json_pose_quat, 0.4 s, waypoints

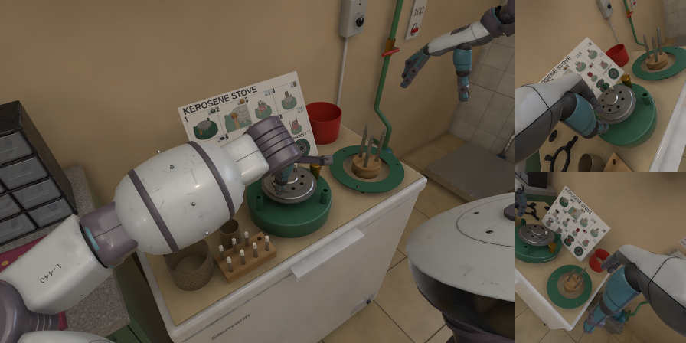R 595 -439 323, -1 0 -100, 94 34 -1, 119, tips 21 -14 152, 30 130 154, 6 130 155. L 621 19 190, 8 -4 -100, -88 47 -9, 8, tips 21 -38 154, 24 -78 155, 9 -54 93. Camera 143 308 720, 68 -33 -66, -48 -88 -5
{"right": {"position": [0.595, -0.439, 0.323], "rotation": [0.003, -0.572, -0.820, 0.002], "gripper": 0.119, "thumb": [0.021, -0.014, 0.152], "index": [0.030, 0.130, 0.154], "middle": [0.006, 0.130, 0.155]}, "left": {"position": [0.621, 0.019, 0.190], "rotation": [0.025, -0.511, 0.858, -0.037], "gripper": 0.008, "thumb": [0.021, -0.038, 0.154], "index": [0.024, -0.078, 0.155], "middle": [0.009, -0.054, 0.093]}}

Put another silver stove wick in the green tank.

{"right": {"position": [0.595, -0.438, 0.323], "rotation": [0.003, -0.572, -0.820, 0.003]}, "left": {"position": [0.562, 0.093, 0.118], "rotation": [0.021, -0.500, 0.865, -0.038], "thumb": [0.021, -0.037, 0.154]}}
